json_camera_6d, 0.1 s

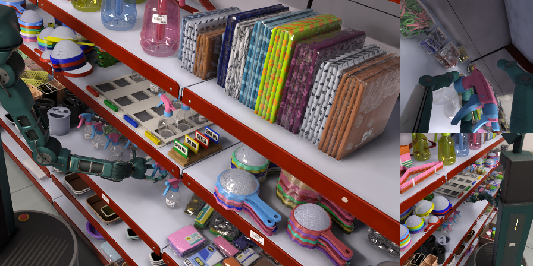R -158 149 1870, 84 5 53, 53 6 -84, 67, tips 0 -25 153, 63 37 152, -24 14 154. Base. Camera 1315, 12 -82 -56
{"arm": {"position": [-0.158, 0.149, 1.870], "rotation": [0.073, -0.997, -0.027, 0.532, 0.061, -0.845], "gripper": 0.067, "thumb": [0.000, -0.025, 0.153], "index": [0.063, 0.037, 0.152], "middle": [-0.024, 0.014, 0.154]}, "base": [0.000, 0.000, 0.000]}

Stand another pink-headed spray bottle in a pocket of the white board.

{"arm": {"position": [-0.186, 0.150, 1.822], "rotation": [0.160, -0.987, -0.021, 0.397, 0.084, -0.914], "gripper": 0.052, "thumb": [0.000, -0.020, 0.152], "index": [0.064, 0.036, 0.152], "middle": [-0.018, 0.010, 0.152]}, "base": [0.000, 0.000, 0.000]}
